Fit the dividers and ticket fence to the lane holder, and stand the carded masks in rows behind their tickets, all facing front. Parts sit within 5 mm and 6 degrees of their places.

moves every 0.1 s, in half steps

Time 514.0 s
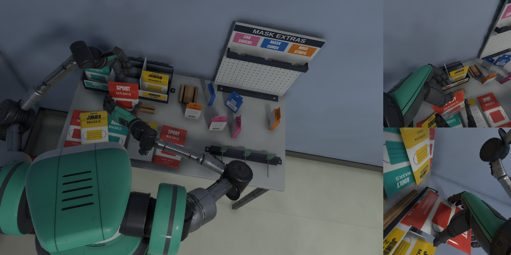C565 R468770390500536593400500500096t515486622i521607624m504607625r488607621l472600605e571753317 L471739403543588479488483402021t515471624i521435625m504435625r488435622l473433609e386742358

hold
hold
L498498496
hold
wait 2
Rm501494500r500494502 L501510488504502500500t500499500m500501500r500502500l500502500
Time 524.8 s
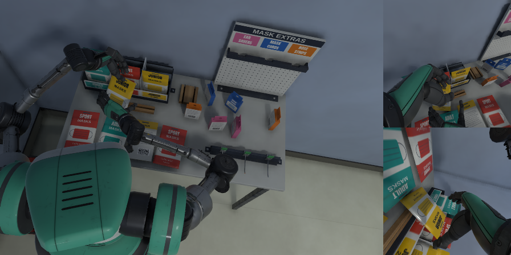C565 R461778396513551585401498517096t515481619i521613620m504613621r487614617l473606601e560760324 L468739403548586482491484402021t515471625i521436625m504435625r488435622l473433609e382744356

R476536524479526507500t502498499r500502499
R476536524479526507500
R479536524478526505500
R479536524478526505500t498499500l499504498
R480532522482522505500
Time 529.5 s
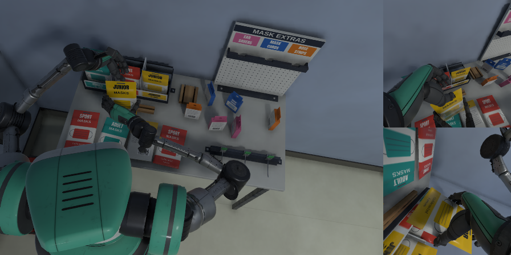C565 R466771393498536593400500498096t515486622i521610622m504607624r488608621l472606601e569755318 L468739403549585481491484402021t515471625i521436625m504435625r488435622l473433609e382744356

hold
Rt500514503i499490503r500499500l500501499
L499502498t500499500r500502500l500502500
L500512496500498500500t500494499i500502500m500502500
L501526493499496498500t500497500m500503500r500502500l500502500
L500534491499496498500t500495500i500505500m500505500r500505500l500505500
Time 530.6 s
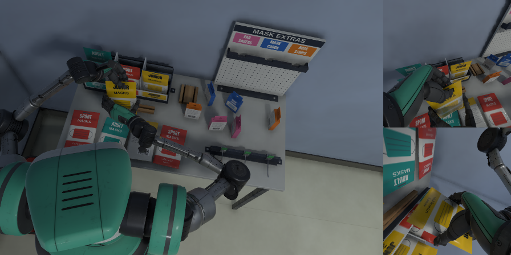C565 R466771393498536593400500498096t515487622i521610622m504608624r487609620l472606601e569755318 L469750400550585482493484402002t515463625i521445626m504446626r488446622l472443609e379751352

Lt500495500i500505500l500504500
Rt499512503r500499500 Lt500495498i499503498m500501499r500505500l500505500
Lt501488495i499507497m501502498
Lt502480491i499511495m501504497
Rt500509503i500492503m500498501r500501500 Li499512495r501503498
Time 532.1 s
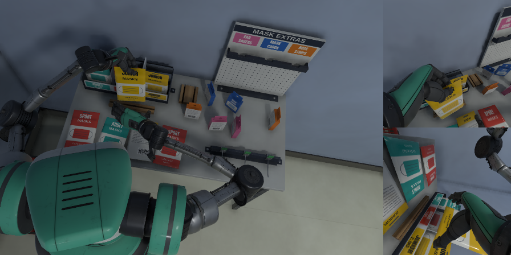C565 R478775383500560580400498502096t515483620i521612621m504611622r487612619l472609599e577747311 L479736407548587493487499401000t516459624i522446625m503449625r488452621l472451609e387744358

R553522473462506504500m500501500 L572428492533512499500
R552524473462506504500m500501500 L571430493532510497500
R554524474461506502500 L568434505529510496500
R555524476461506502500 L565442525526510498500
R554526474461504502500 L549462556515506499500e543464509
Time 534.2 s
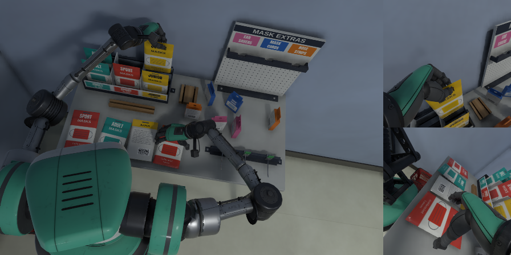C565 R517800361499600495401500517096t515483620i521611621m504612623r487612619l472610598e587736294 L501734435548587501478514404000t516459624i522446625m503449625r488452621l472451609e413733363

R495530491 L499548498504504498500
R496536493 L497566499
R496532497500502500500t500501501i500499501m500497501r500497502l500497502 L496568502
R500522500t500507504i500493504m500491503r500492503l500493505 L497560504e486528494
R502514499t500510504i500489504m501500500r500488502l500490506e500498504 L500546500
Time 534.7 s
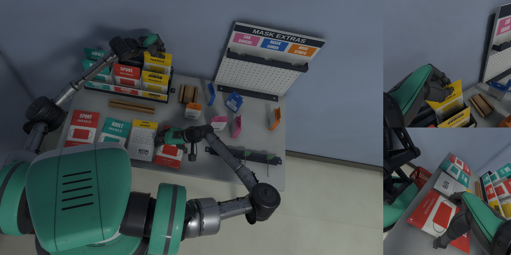C565 R516808360498600495402499519096t515484621i521610622m504610623r487609621l472607600e587738294 L500750435549587502476516404000t516459624i522446625m503449625r488452621l472451609e409742361

Rt500511503i500487503m500502499r500489501l500491505 L500538500
R502510499t500506501i500499500m500499500r500498501l500499501 L501540502
R501512497t500516504i500498501m500495502r500501501 L501542502
R501514497t500525505i500493502m499493502r500500501 L500544500
R501516497t500524505i500488504r501495501 L499534503i498514494m501503499
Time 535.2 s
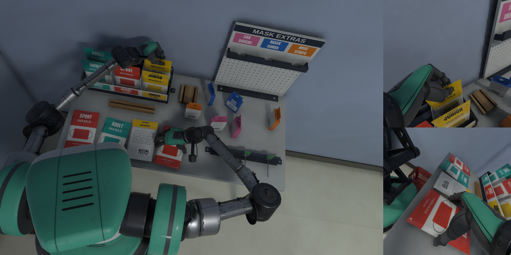C565 R517808360497600496402498520096t515487622i521608623m504610623r487607621l472602604e587737294 L501761435549587502476516404000t516459624i522446625m503449625r488452621l472451609e408748359

R502518499m499492502r501498501 L499526503
R502520499m500494502r500495502
hold
Rr500498501
Rr500496501
Lt499486495i498511496r500502499
L502506504t500495499i499504499m500501500r500501500
Lt500501500i501500500m500499500r500499500
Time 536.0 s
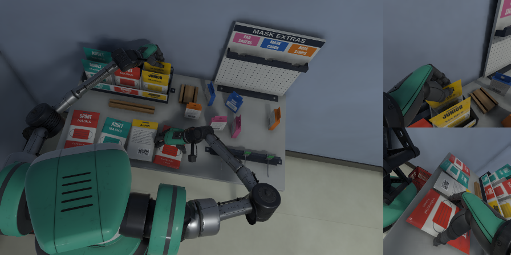C565 R516808360498600496402498519096t515487622i522608623m505609623r487607621l472602604e587737294 L500764435549587502476516404000t516460624i521446626m504448626r487451622l472451609e408749359

Rr500497501 Lt500501500i501499500m500498500r500498500l500498500
Lt500501500i500498500m500498500r500498500l500497500
L502500504t500502500i500498500m500497500r500497500l500496500
L501492502t500506500i500494500m500493500r500493500l500493500
L501470502t499510500i500491500m500489500r500487500l499485500
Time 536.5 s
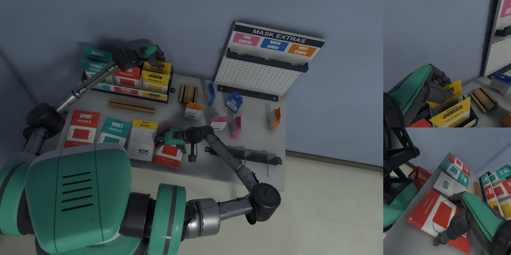C565 R516808360498600496402498519096t515487622i522608623m505609623r487607621l472602604e587737294 L500763435549587502476516404009t516465624i522441626m504442625r487445621l472445609e408749359

L499448503t499507500l500490500
L495430503r500492500l500493500
L484426499l500496500e489464510
L450446494504500503500t500501500l500497500e457482504
L417474491506498504500e425506494
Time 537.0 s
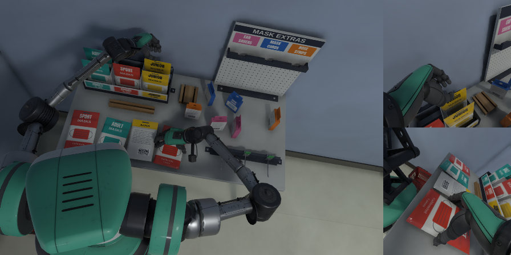C565 R516808360497600496402498519096t515487622i522608623m505609623r487607621l472602604e587737294 L493747434548588504476518404021t515471624i522435626m504435625r487435622l472433609e404742361

L398494490506498504500i499501499
L397500488506498504500
L411516489506498504500
L431534493505500504500
L461548498
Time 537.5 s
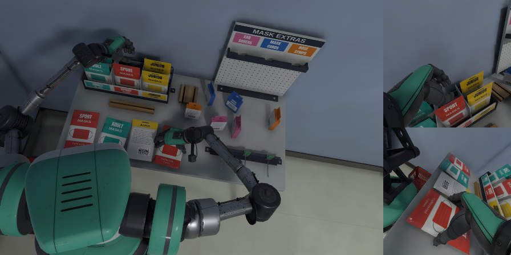C565 R516808360498600496402498519096t515487622i522608623m505609623r487607621l472602604e587737294 L470750430545588511478523405021t515471624i521436625m504435625r487434622l472433609e383748355

L487556502
L499560503
L502558504t500498500i500501500m500502500r500502500l500502500
L502554504t500495499m500502499
L501550502t500498500m500502500l500503500e493512490
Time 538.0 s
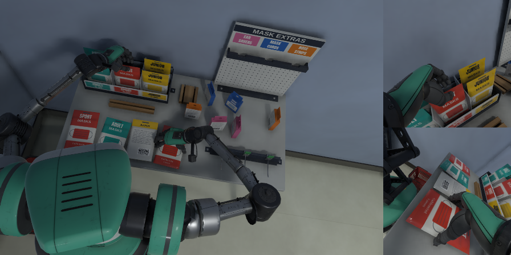C565 R516808360498600496402498519096t515487622i522608623m505609623r487607621l472602604e587737294 L469765430545589510477522405017t515468624i521437625m504437625r487436622l472435609e380755351

L500530500i500499500r500503500l500503500
L499512498t500495499i500502500m500502500r500505500l500504500
L500502496t500499500i500501500m500502500r500502500
L500502496t500497500i500504500m500505500r500504500l500504500
L500502496t500498501i500504500m500505500
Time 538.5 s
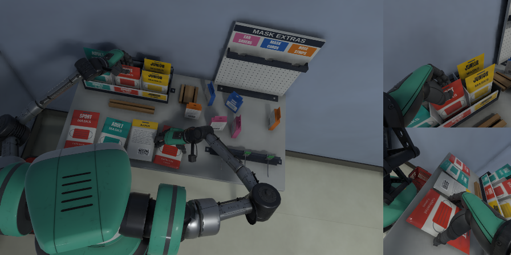C565 R516808360498600496402498519096t515487622i522608623m505609623r487607621l472602604e587737294 L469768429545589510477523405011t515466624i521439625m504441625r487441622l472440609e379756350

L500502496t500497500r500503500
Li500504500
L501502502t500495498i500502499m500502499
Lt500499500i500501500m500501500
Lt500497499i500501500m500501500
Lt501490497i500505499m500502499
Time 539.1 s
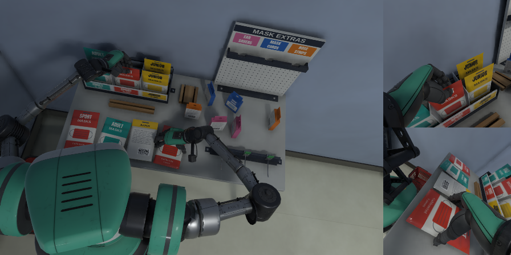C565 R516808360498600496402498519096t515487622i522608623m505609623r487607621l472602604e587737294 L469768428545589510477523405003t515462624i521443625m504444625r487443622l472441609e378756349

Lt502482493i500510497m500505498
L502502504t501486495i500508497r500505500l500505500
L503504505t500491497m500503499r500506500
Lt500494498i499506498m500502499
Lt500497499i499504499m500501500
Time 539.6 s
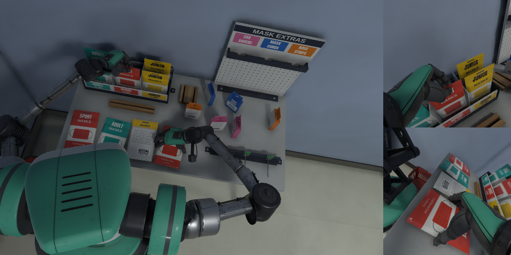C565 R516808360498600496402498519096t515487622i522608623m505609623r487607621l472602604e587737294 L469768428545589510477523405000t516458623i521444625m504446624r487449622l472446609e378756349

Lt499498499i500503499l500501500
Lt499500500i500502499m501500500
R503518496t500520504i499489503m499495502 L502504504i500501500m501500500
R503514496t500518504i499490503r500497501 Lt500499500i499500500m499500500
R502510499t500517504m500496502 L502504504t501500500i500499500m499499500r500499500l500498500
R502506499t500516504i500491503 Lt500501500i500498500m499498500r500498500l500497500
R502494499t500515503m500496501 L501498502t500502500i500498500m500497500r500497500l500496500
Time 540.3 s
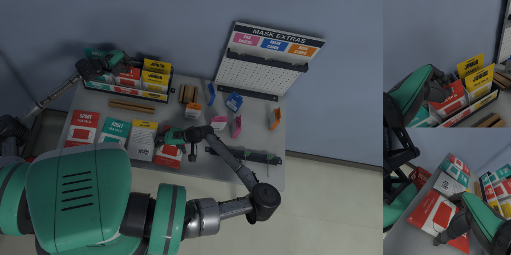C565 R516808360498600495402499519096t515487623i521608623m504609623r487608621l472602604e587737294 L469768429545589510477522405001t516460623i521442625m503445625r487448622l472445609e378756349

R501474497t500514503 L500496500t500503500i500497500m500497500r500496500l500497500
R495450503504500498500m500498500 L500490500t500508500i500494500m500492500r500492500l499490500
R482436509514500497500 L499482498t499508501r500492500l500490500
R470440516522498495500i500492502 L499474498t499507501r500491500
R461454520529498494500t500513503 L500466500m501498501
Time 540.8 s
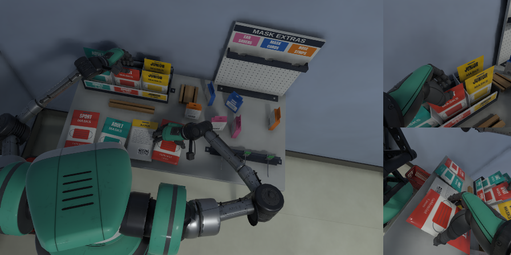C565 R513796362501600504402500519096t515487623i521608623m504609624r487608621l472602604e588734293 L469765429545589510477522405018t515469624i521436625m503436625r487438622l472434609e379755350

R456468523533498494500 L500458500t500502500
R454472524535500493500 L500456500
R454472524538500494500 L501454497t500501500
R454472524538498494500 L501454493498500501500
R454472524535498493500 L505458484492500502500
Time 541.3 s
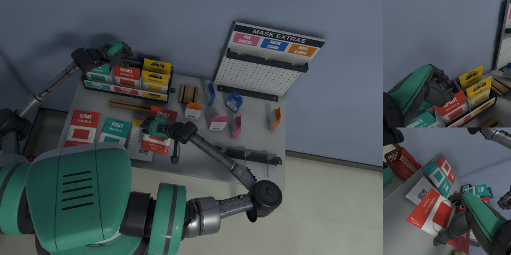C565 R502788370506593536402500518096t516487623i521608623m504609623r487608621l472602604e586735297 L469753428545589510477522405020t515471624i521435625m504436626r487434622l472433609e380750353

R454474524535498493500 L509468470486500503500
R454474524536498495500 L512476462483502502500
R456474523538498494500e486514530 L514480457481502503500
R456474523538498494500 L515480454479502504500
R455474526538498494500 L514480457479502504500
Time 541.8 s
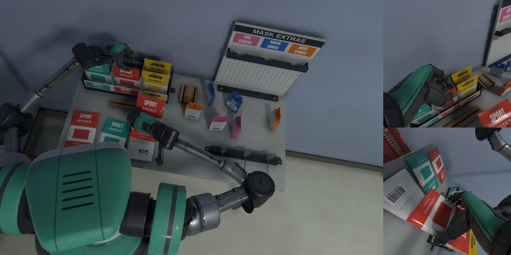C565 R489780377511576564401499517096t516487623i521608623m504609623r487608621l472602604e583739305 L472746418543590495476506403021t515471624i521435625m504436626r487434622l472433609e383746356

R455474526535500493500 L514480457481502503500
R455474526535500493500 L514480457481502503500
R455476526538498494500t498513503r501497501 L513482460481502503500
R457476526538498494500 L514484461481502503500e514482509
R461478525535498493500 L510484468486502503500
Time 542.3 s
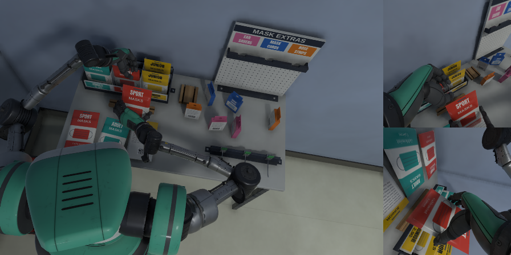C565 R477773386513550586401499516096t515487622i521608623m504609623r488608622l472602604e575749315 L476741406541589479474489404021t515471624i521435625m504436626r487434622l472433609e387742358

R467482519529500494500 L508488476487502502500
R475488513519500497500 L505492484
R489494505508500498500
R498498501t501513503
hold
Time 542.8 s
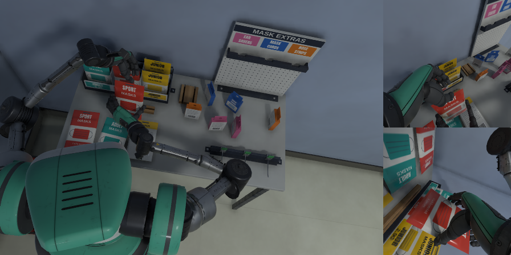C565 R472769389515536592401500516096t515487622i522608623m504608623r488608622l472602604e570753318 L477739402540588474474483405021t515471624i521435625m504436626r487434622l472433609e389740359

hold
hold
L499500498
Ri499491503m500499500r500497501 L498498496
hold
